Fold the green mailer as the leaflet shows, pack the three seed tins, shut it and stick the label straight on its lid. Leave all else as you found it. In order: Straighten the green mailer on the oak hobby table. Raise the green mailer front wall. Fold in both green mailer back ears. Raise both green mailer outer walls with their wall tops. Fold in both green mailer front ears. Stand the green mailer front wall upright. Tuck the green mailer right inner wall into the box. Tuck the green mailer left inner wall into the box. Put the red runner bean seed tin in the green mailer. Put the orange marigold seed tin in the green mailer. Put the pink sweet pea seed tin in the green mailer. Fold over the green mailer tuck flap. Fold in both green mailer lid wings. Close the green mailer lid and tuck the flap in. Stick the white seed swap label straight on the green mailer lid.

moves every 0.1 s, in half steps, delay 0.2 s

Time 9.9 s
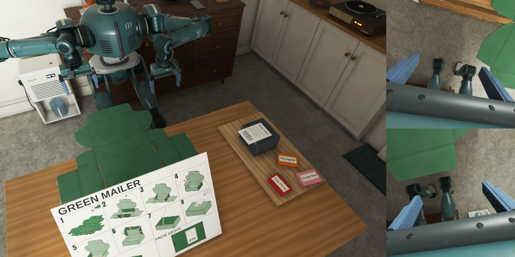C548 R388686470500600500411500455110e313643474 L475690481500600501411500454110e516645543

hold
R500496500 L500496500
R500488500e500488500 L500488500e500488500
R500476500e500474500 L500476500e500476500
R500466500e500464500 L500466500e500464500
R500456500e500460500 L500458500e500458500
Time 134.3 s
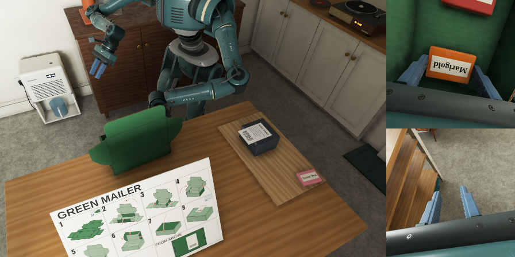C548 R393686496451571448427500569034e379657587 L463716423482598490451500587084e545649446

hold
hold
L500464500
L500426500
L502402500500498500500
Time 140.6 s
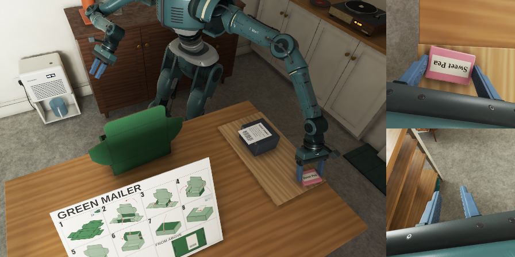C548 R393686496451571448427500569034e379657587 L619714385512592462404500471079e586623463

L493392503
L474404509500502500500
L448418516500506500500
L424440523500510500500
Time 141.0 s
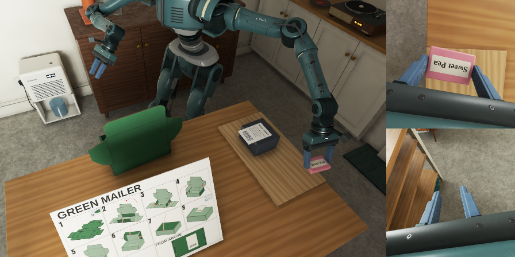C548 R393686496451571448427500569034e379657587 L617691385512591461404500471079e594614473

L408464530500512500500
L401478532500512502500
L399482532500512502500e502466521
L399484532500514500500
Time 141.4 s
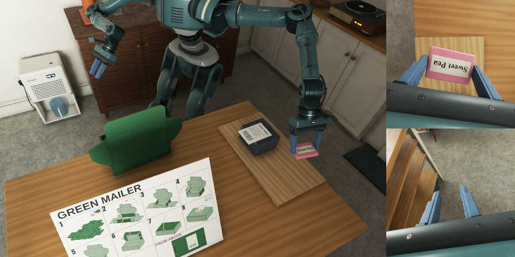C548 R393686496451571449427500569034e379657587 L600679391510591460402501478079e598605482

L397484534502514500500
L399482534502512502500
L399482532500512502500
L401482532500512500500
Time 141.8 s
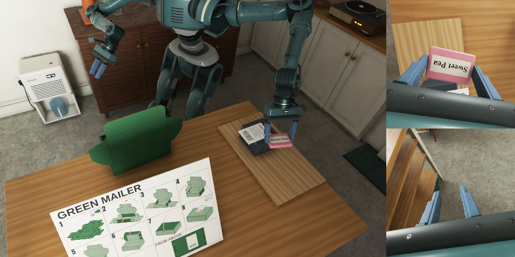C548 R393686496451571449427500569034e379657587 L578675398506591460401500487079e599599486

L401482534500512500500
L399482534500514500500
L399480534502514500500
L399482534502512500500e492524470
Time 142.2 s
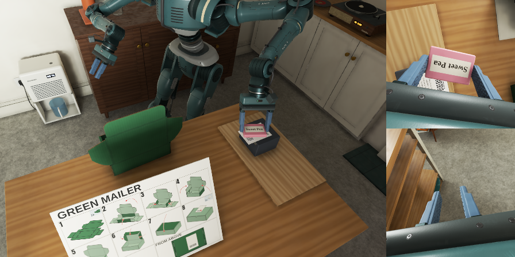C548 R393686496451571448427500569034e379657587 L557671405502591459400500496079e598597486

L399482532500512500500
L399480532500512502500
L401482534500512502500
L401482534500512500500
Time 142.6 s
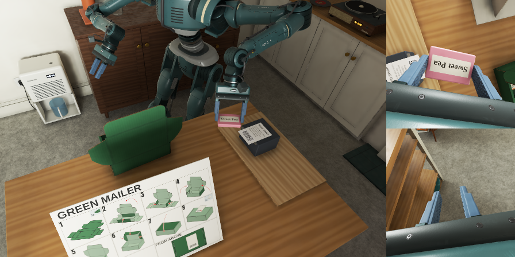C548 R393686496451571449427500569034e379657587 L535667413498591459400501506079e596601479

L399482534500512500500
L399482534500512500500
L401482534502514500500
L401482534502514500500e417576429
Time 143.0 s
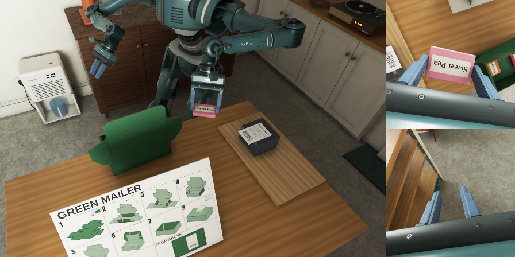C548 R393686496451571448427500569034e379657587 L513663420494591460401500515079e589612467

L399484532500514500500e401566434
L396492527500518500500
L394506519500524500500
L397524503500532502500
